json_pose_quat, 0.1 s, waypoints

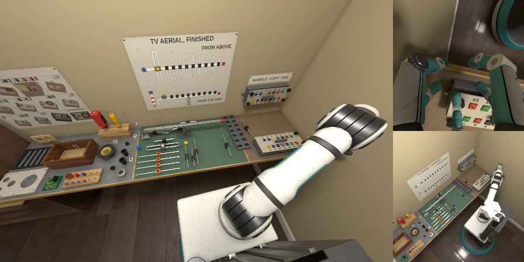R 274 -619 69, 0 0 -100, 69 72 0, 63, tips 0 -40 147, 38 -12 146, 24 33 147, -25 28 146, -38 -12 147. Base. Camera 15 165 758, 63 -14 -77, -23 -97 0
{"arm": {"position": [0.274, -0.619, 0.069], "rotation": [0.003, 0.372, 0.928, -0.001], "gripper": 0.063, "thumb": [0.000, -0.040, 0.147], "index": [0.038, -0.012, 0.146], "middle": [0.024, 0.033, 0.147], "ring": [-0.025, 0.028, 0.146], "little": [-0.038, -0.012, 0.147]}, "base": [0.000, 0.000, 0.000]}

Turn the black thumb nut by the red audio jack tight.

{"arm": {"position": [0.296, -0.601, 0.068], "rotation": [-0.001, 0.377, 0.926, 0.001], "gripper": 0.065, "thumb": [0.000, -0.041, 0.147], "index": [0.038, -0.012, 0.147], "middle": [0.023, 0.033, 0.147], "ring": [-0.023, 0.036, 0.147], "little": [-0.038, -0.013, 0.147]}}
